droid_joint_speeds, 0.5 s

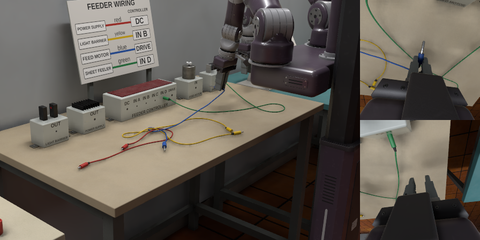R joints 19 38 28 86 1 28 -20, 455 -325 103, 0 1 -100, 1 -100 -1, 28. L joints -38 57 -11 118 138 -10 -101, 403 -50 95, 19 0 -98, 0 -100 0, 13. Torso joints 819. Base. Camera -668 1509 613, 60 -73 -33, -77 -64 2

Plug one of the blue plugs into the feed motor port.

[0.00, 0.00, 0.00, 0.00, 0.00, 0.00, 0.00, 0.71, 0.00, 0.00, 0.00, 0.00, 0.00, 0.00, 0.00, 1.00, 0.000, 0.017, -0.067, 0.000]
